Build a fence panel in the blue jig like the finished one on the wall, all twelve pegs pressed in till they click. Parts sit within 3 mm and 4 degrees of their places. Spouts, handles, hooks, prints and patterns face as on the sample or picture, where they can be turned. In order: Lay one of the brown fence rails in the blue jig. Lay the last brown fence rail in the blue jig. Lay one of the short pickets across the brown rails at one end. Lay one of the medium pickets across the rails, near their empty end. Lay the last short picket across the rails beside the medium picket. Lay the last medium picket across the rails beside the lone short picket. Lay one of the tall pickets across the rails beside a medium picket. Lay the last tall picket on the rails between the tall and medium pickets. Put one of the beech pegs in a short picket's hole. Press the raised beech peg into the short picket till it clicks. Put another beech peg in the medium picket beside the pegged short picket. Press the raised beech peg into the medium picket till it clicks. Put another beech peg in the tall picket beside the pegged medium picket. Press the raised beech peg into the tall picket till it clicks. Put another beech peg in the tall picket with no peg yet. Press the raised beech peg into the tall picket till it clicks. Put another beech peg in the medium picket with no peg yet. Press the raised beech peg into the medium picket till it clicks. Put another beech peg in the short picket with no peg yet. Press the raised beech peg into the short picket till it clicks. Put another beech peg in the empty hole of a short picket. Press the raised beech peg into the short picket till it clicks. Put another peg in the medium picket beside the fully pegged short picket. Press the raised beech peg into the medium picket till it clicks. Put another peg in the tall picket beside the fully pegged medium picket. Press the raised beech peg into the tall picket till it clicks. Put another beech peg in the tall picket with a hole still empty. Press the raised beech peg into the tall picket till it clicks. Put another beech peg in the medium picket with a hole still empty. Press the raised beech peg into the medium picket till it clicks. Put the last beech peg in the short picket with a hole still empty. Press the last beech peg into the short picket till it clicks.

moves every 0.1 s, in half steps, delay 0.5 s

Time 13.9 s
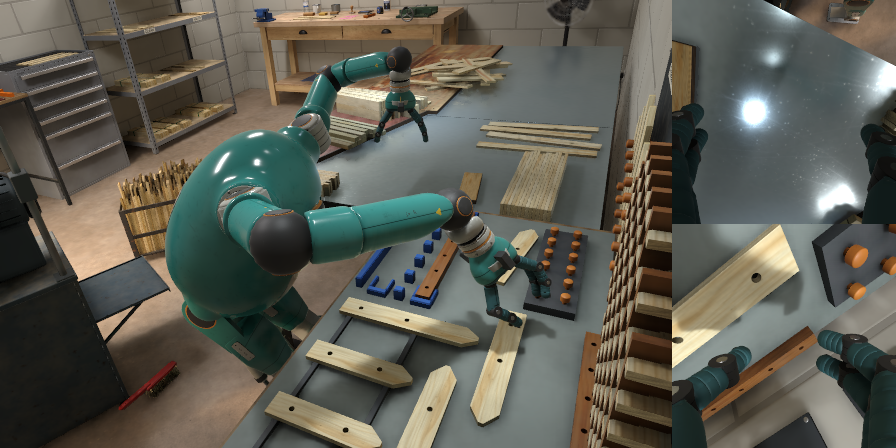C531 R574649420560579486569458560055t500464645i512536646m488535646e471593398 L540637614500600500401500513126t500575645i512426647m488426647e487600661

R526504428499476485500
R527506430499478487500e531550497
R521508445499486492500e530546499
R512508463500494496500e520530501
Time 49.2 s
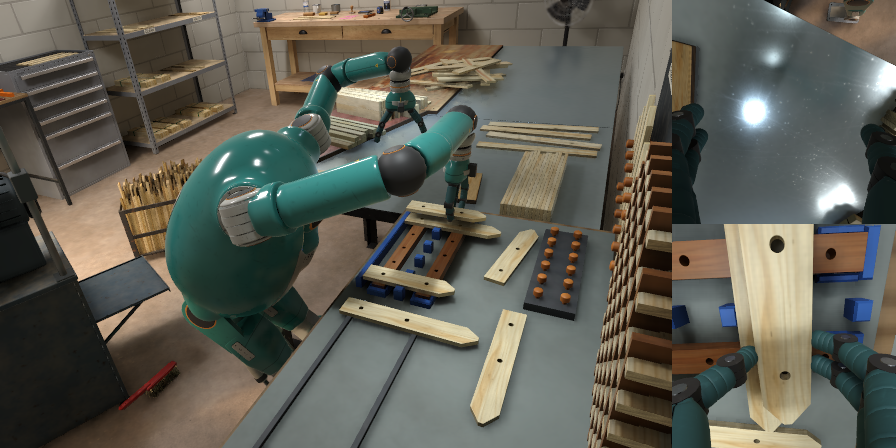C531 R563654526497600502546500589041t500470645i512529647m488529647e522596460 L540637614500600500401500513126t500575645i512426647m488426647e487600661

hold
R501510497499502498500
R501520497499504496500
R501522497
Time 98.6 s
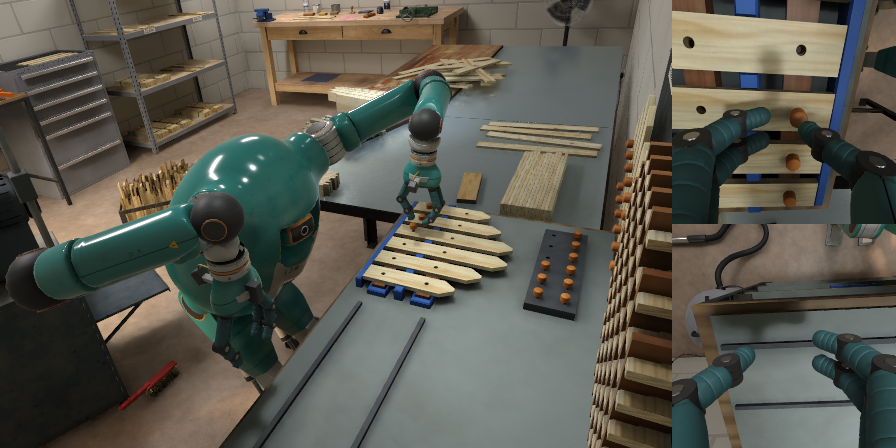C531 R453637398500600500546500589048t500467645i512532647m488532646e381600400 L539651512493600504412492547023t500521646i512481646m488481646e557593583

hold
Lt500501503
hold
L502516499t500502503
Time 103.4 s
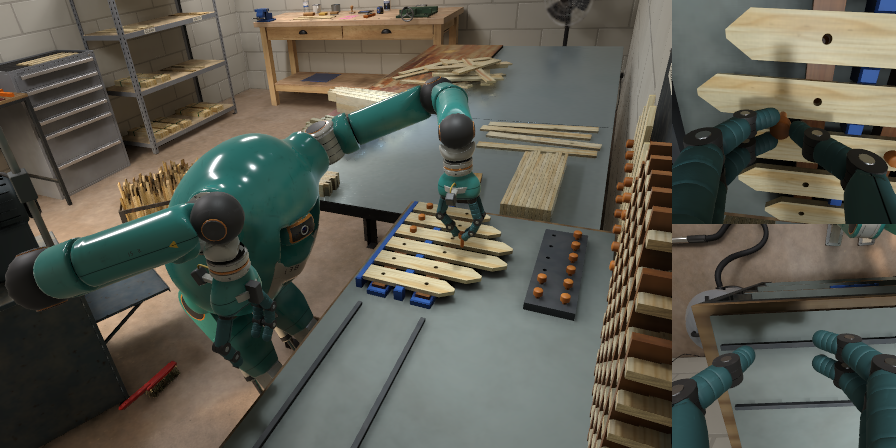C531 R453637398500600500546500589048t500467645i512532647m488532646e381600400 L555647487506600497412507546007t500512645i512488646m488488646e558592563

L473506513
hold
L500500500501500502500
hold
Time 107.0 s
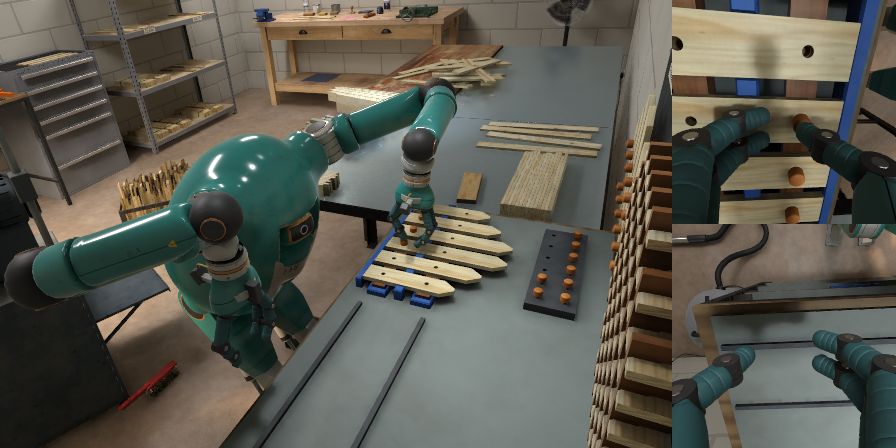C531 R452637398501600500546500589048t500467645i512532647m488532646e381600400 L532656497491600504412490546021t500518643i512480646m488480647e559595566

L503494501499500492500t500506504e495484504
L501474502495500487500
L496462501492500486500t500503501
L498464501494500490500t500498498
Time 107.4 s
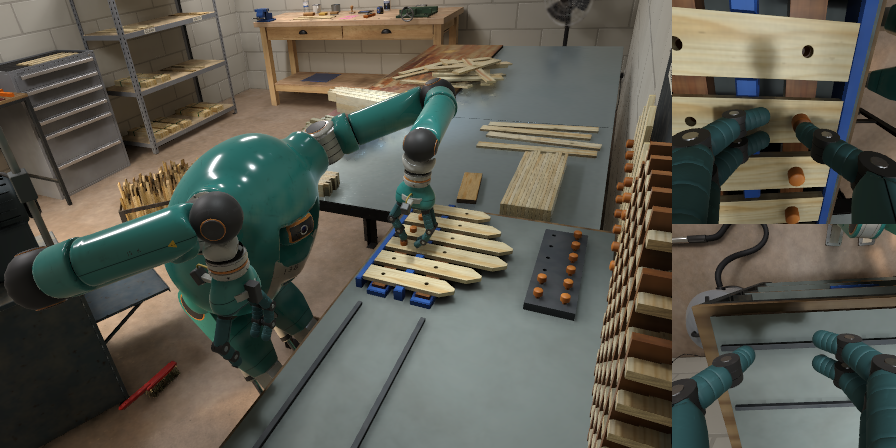C531 R452637398500600500546500589048t500467645i512532647m488532646e381600400 L532656497490599504412489546021t500518644i512480646m488480647e559595566

L500478500497500493500
hold
Lt500499499
hold
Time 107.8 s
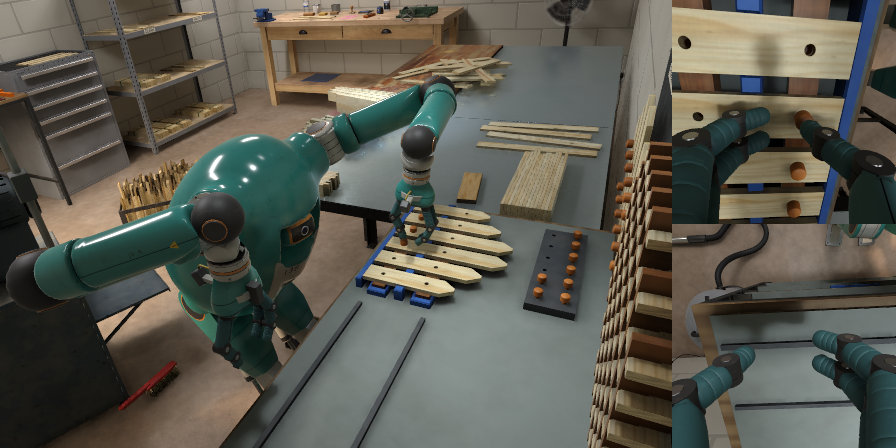C531 R453637397500600500546500589048t500467645i512532647m488532646e381600400 L532653497494600503412494546026t500523648i512480646m488480647e558592566

hold
B500501495
B499503483
B499506467
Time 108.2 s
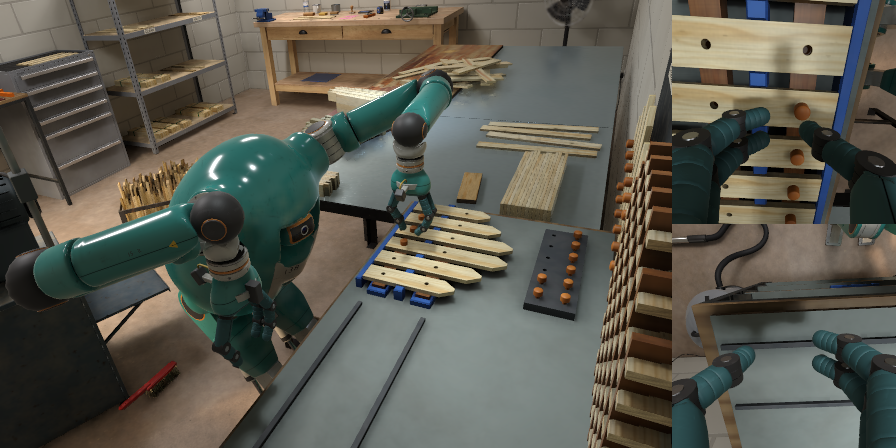C531 R453637398500600500546500589048t500467645i512532647m488532646e381600400 L532648497500600500412500547024t500521646i512480646m488480647e557589567

B498509452
B498511440
B498512434
B498512432
B498511436
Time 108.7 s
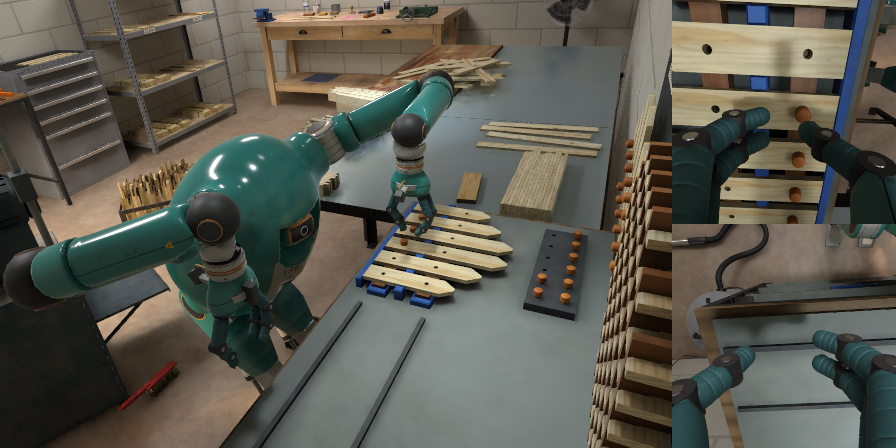C531 R450637398500600500548500588048t500467645i512532647m488532646e378600402 L532648495500600500413500548023t500521646i512480646m488480647e558589565

B498510443
B498508454
B499506468
B500503485
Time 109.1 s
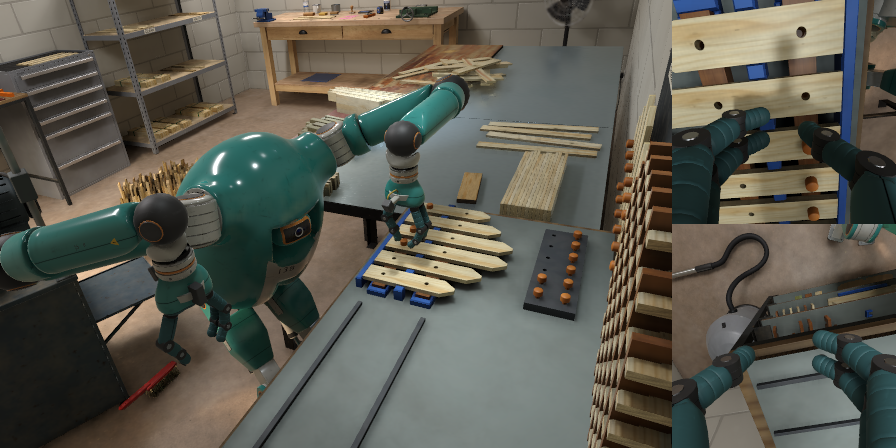C531 R429637401500600500563500578048t500467645i512532647m488532646e359600417 L526648483500600500422500563023t500521646i512480646m488480647e564589547

hold
hold
hold
hold
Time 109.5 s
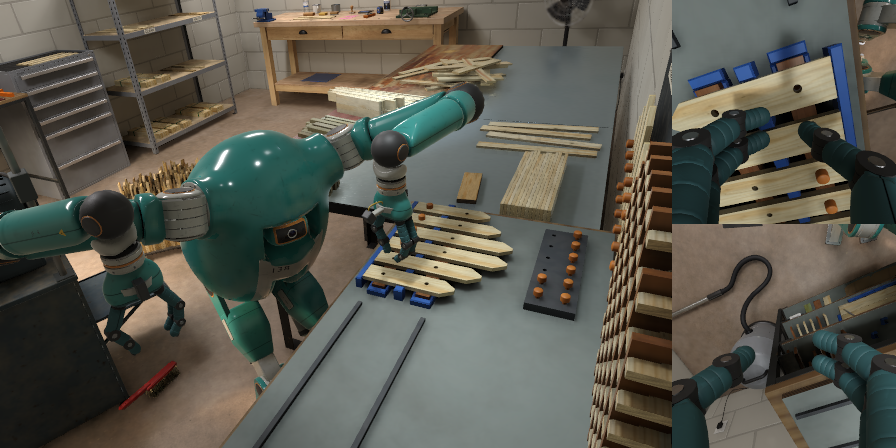C531 R409637408500600500575500566048t500467645i512532647m488532646e342600436 L519648472500600500434500575023t500521646i512480646m488480647e567589528

hold
hold
L516496496
L536492495500498500500
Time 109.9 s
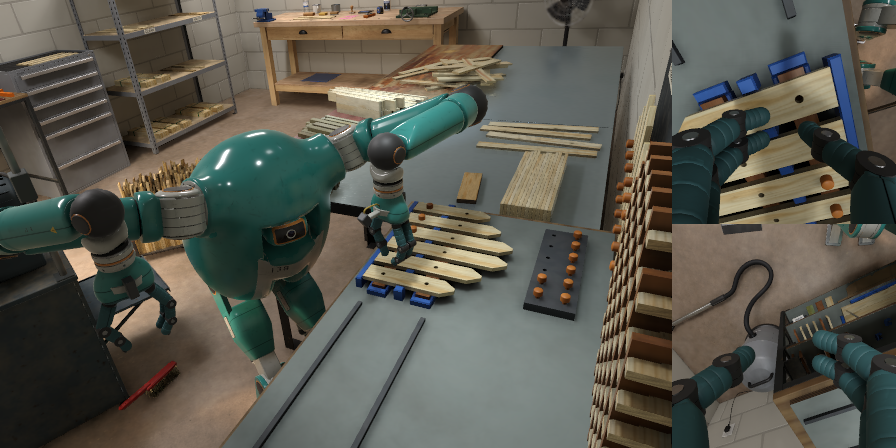C531 R406637409500600500577500564048t500467645i512532647m488532646e340600439 L517648470500600500436500577023t500521646i512480646m488480647e567589525

L565494490500492500500
L589496485497488499500
L604498481497484499500
L609500482499482498500e512508532
L608500480499482496500
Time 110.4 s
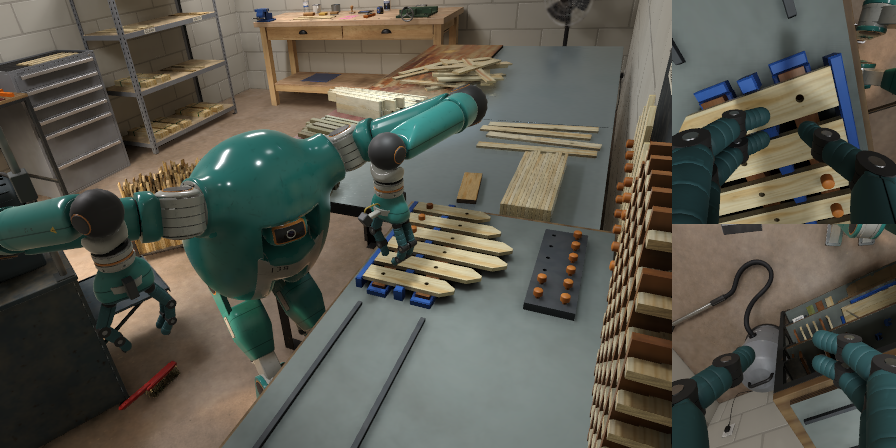C531 R406637409500600500577500564048t500467645i512532647m488532646e340600439 L519648470500600500436500577023t500521646i512480646m488480647e568589526

L606500481497482497500
L607502482497482497500
L608502480497482497500
L608502480499482496500
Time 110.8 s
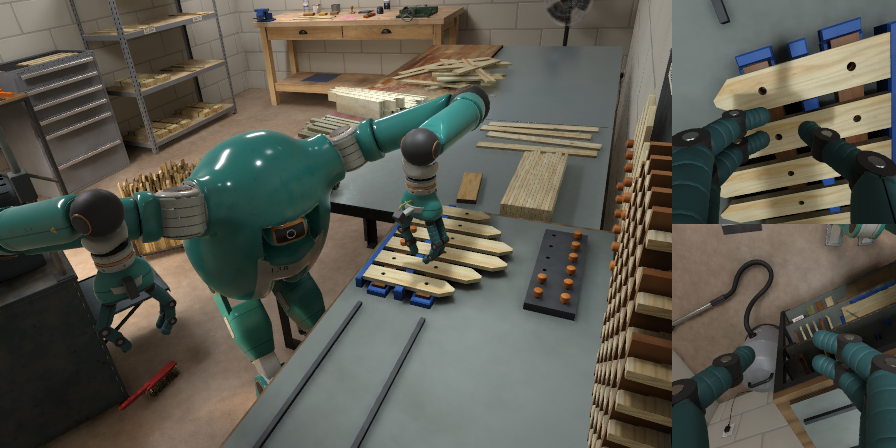C531 R406637409500600500577500564048t500467645i512532647m488532646e340600439 L536646467500600499430501571023t500521646i512480646m488480647e571592533

L606504481499484496500
L602512482497484497500
L594524483499486496500e498514477
L564530488499492496500e498510484
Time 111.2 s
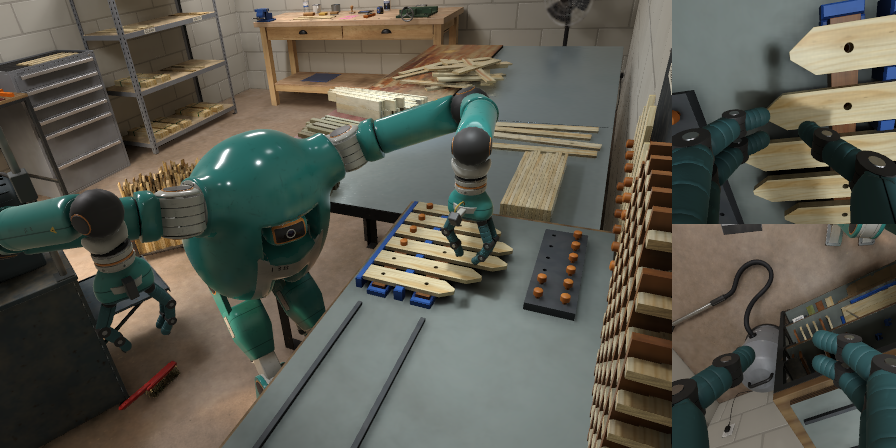C531 R406637409500600500577500564048t500467645i512532647m488532646e340600439 L560647463502600498421502561023t500521646i512480646m488480647e573594537

L531528492499496498500
L512516498
L502506499
hold
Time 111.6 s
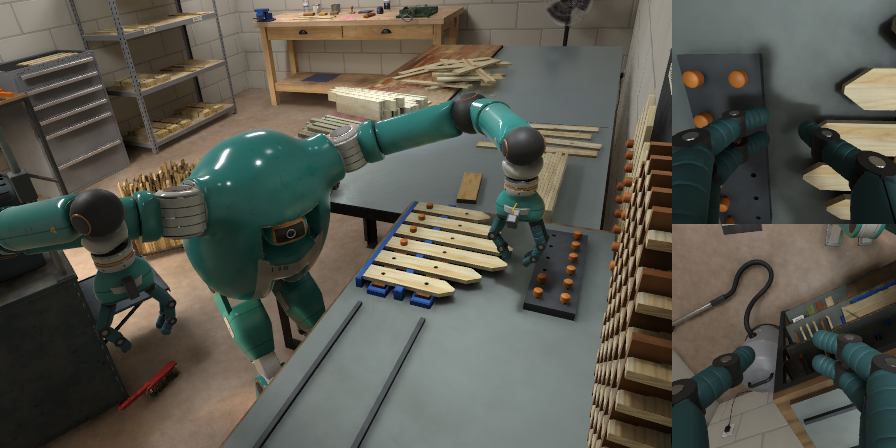C531 R406637409500600500577500564048t500467645i512532647m488532646e340600439 L583648459503600497414504550023t500521646i512480646m488480647e574598534

hold
L500510500
L500522500t500495500i500503501m500505500
L500526500t500494500i500504501m500506500
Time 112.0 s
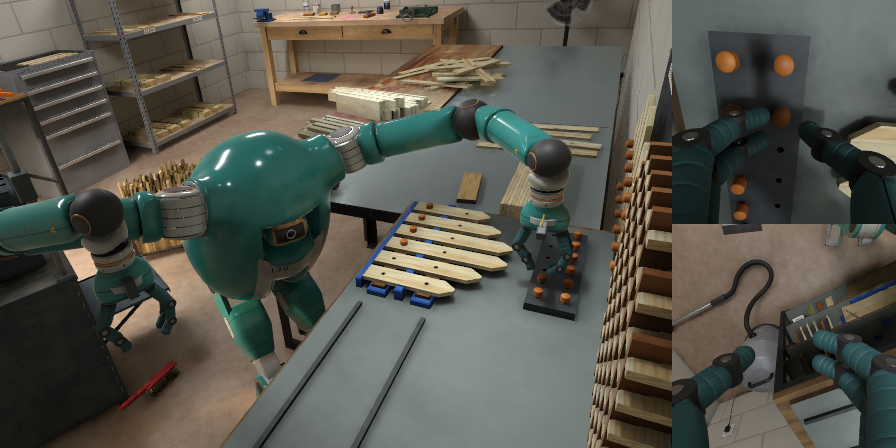C531 R406637409500600500577500564048t500467645i512532647m488532646e341600439 L593654457504600497411505546023t500521646i512480646m488480647e573600531

L500520500m500506500
L500514500t500494500i500506500m500506500
Lt500495500i500506500m500505500
Lt500498499i500503499m500501499
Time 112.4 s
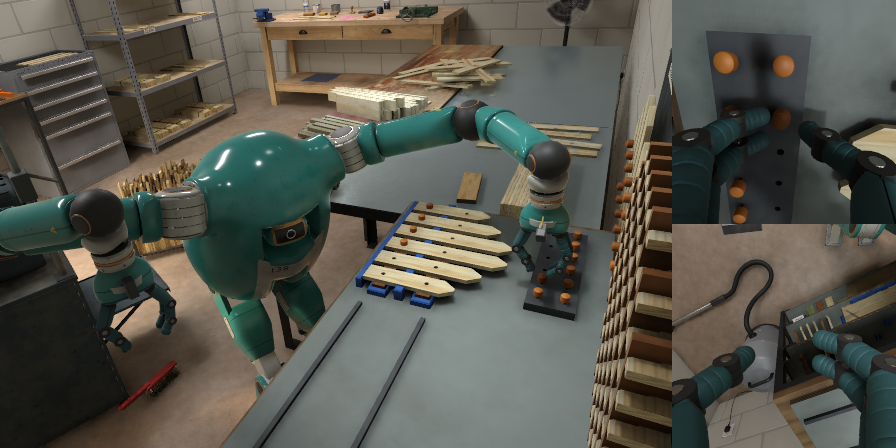C531 R406637409500600500577500564048t500467645i512532647m488532646e341600439 L593656457504600497411505546023t500521646i512480646m488481647e573600531

Lt500495498i500504498m500504498
Lt500490495i500508496m500507497
Lt500487494i500510496m500509497
L500498500i500510496m500508497
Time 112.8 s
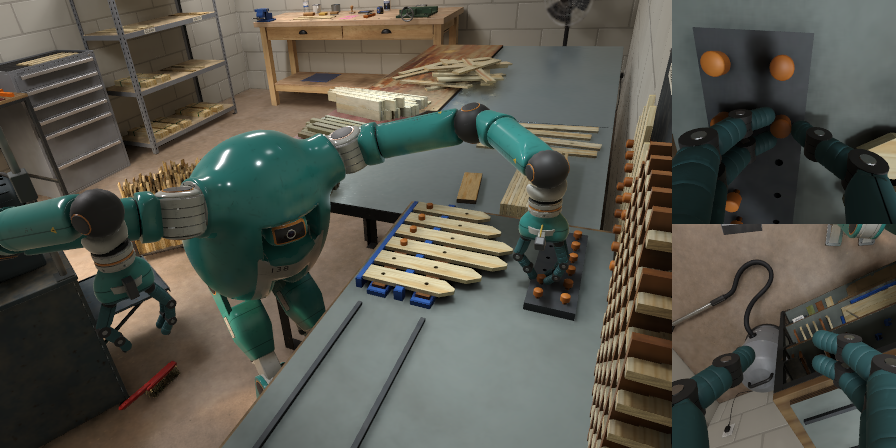C531 R406637409500600500577500564048t500467645i512532647m488532646e341600439 L593659457504600497411505546011t500514646i512485647m488487647e574602532

L500486500t500488495i500512496
L498470501t500492497i500509497m500504499
L483456506
L463452514
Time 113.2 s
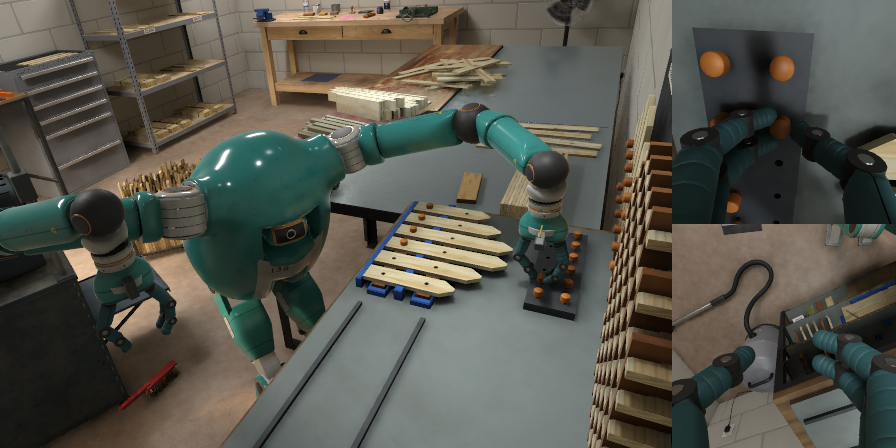C531 R406637409500600500577500564048t500467645i512532647m488532646e341600439 L593659457504600497411505546007t500512645i512486647m488490646e574602532

L433460526
L411478536
L402488540m500505498e501478542
L398496541t500490496i500510496m500506498
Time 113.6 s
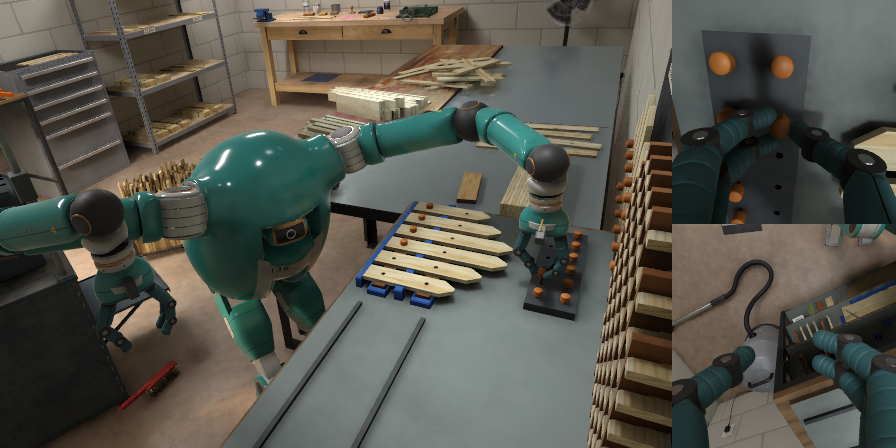C531 R406637409500600500577500564048t500467645i512532647m488532646e341600439 L592655457504600497411505546007t500512645i512486647m488490646e574601532

L399500539t500489495i500511496m500507497
L400502541t500488495i500512496
L402500540i500512495
L400500541
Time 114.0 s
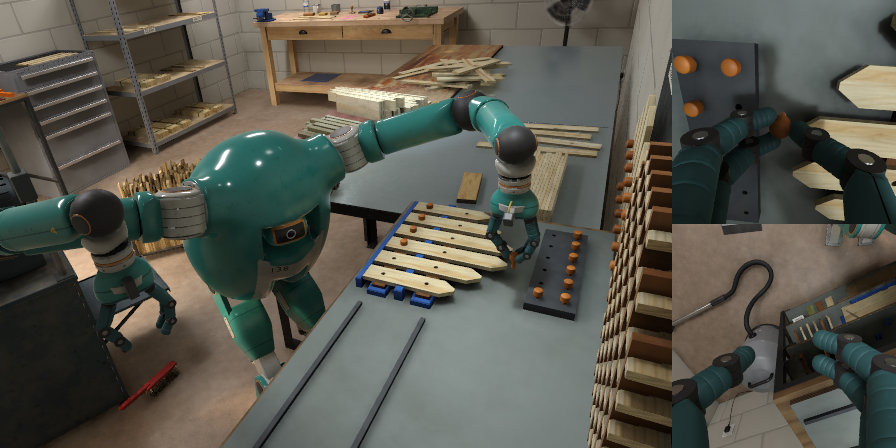C531 R406637409500600500577500564048t500467645i512532647m488532646e341600439 L577648463505600497412506546007t500512645i512486647m488490646e574597538

L399500539e492480497
L399500539
L404502539
L411504536
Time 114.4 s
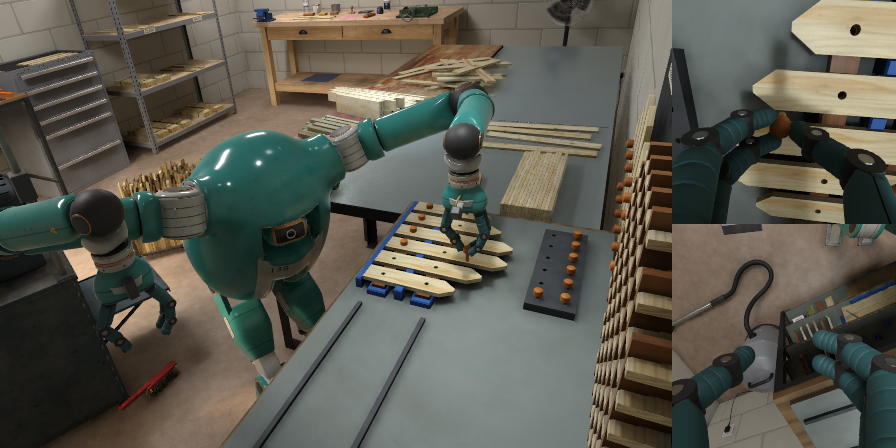C531 R406637409500600500577500564048t500467645i512532647m488532646e340600439 L555647472506600497412507546006t500512645i512486647m488491646e574593545

L431506527
L457508517
L481506507
L494502502
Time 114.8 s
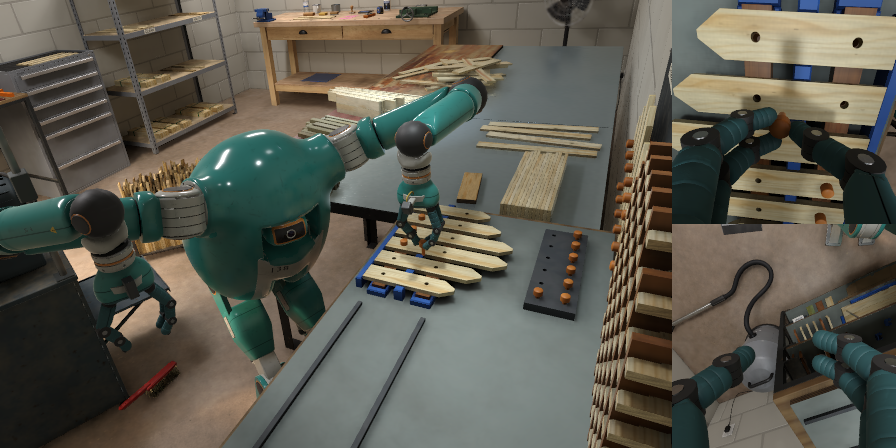C531 R406637409500600500577500564048t500467645i512532647m488532646e340600439 L533647481506600497412507546006t500512645i512486647m488491646e573590544

hold
hold
L502510499495502504500
L503520501490502508500
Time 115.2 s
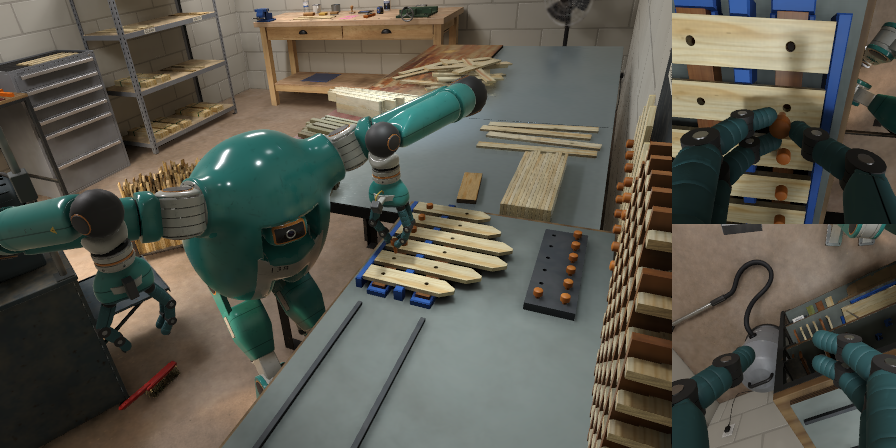C531 R406637409500600500577500564048t500467645i512532647m488532646e341600439 L520649486505600497412506546006t500512645i512486647m488491646e571588539

L501526502492500507500e508512521
L500526500e501506504
L498526501
L500522500t500491496i500509496m500505498
L501516502t500497499i500503499m500501500
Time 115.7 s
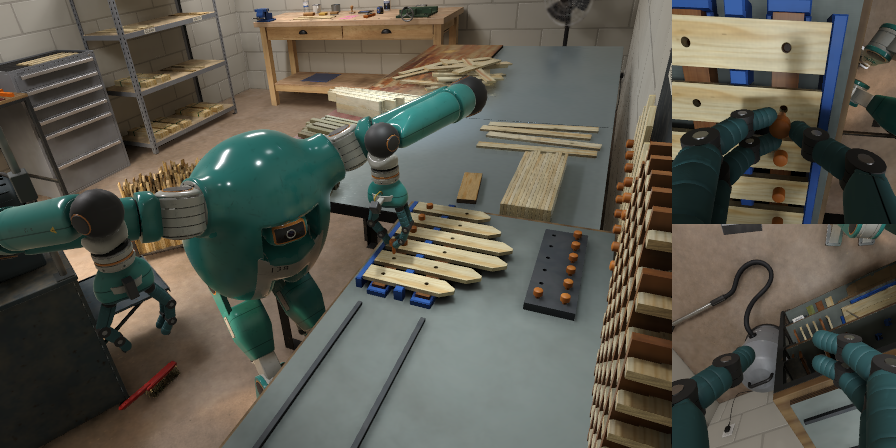C531 R406637409500600500577500564048t500467645i512532647m488532646e341600439 L519650486504600495412506547006t500512645i512486647m488491646e571588540

L500510500t500501500i500499500m500499500
Lt500502500i500498500m500497500
Lt500503500i500497500m500496500
Lt500504500i500496500m500495500
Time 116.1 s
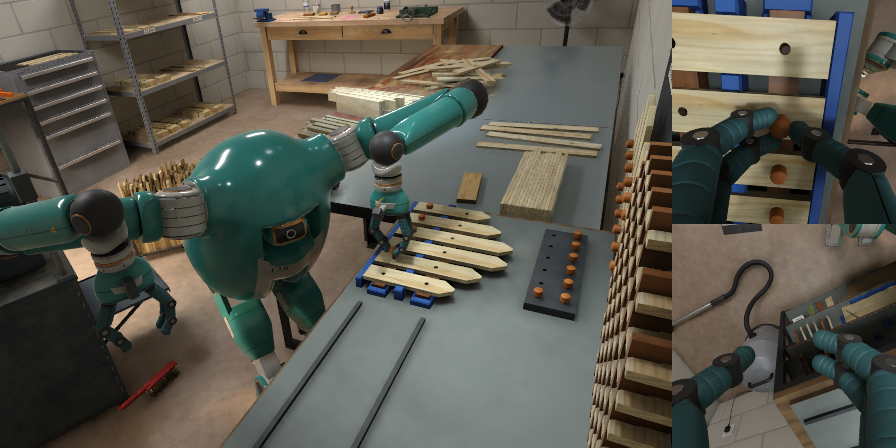C531 R406637409500600500577500564048t500467645i512532647m488532646e341600439 L519655486501600492412505546006t500512645i512486647m488491646e573590542

Lt500507500i500495500m500491500
Lt500505500i500497500
Li500499500m500495501
L500496500i500501500
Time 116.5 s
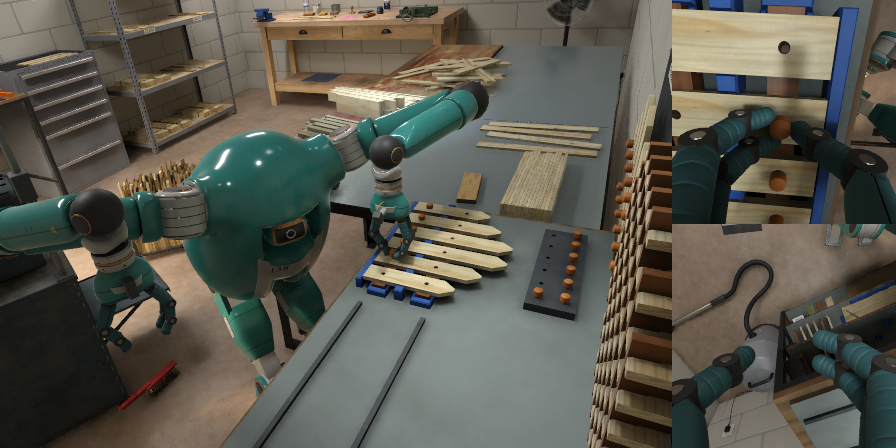C531 R406637409500600500577500564048t500467645i512532647m488532646e341600439 L520657486501600492412505546009t500514645i512484647m488490646e573591542

L500482500503500501500
L504468499506500504500
L513466491511500506500
L521472483514500509500
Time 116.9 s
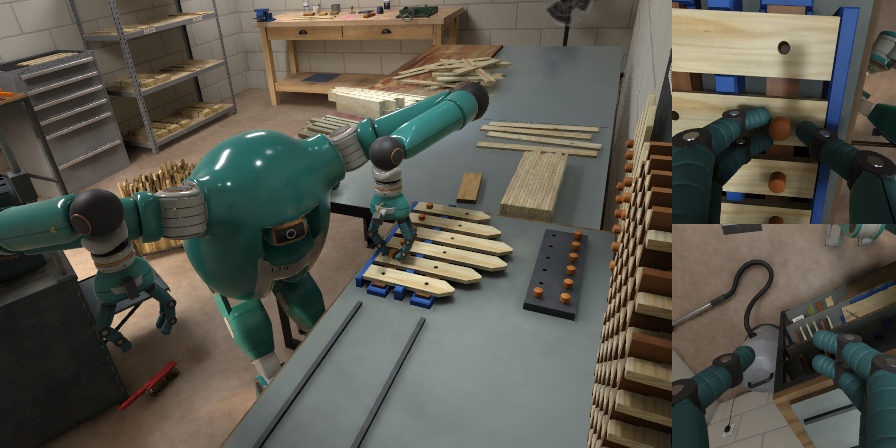C531 R406637409500600500577500564048t500467645i512532647m488532646e340600439 L519657486501600492412505546021t500520645i512480647m488482646e573592541

L523488482513500510500
L520504486509500507500
L512520493
L504532499
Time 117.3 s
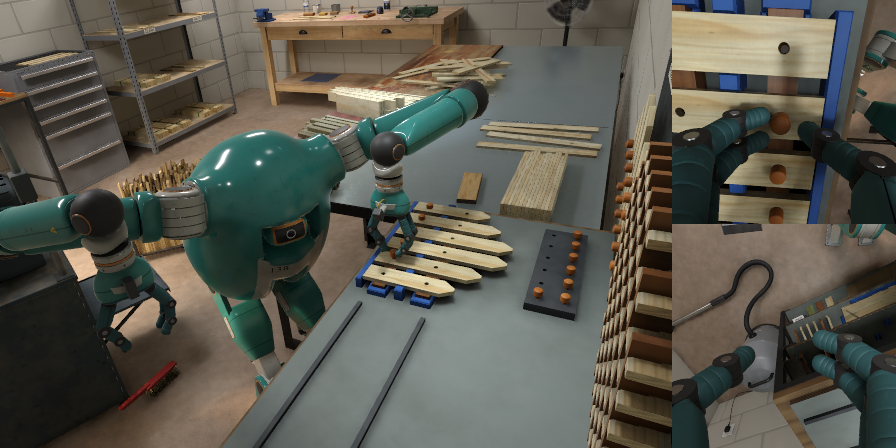C531 R406637409500600500577500564048t500467645i512532647m488532646e340600439 L520654486500600494412502547023t500520645i512480647m488480647e573591542

L500538500500500500500e502510495
L500542500e502510495
L502534499
Lt500503503
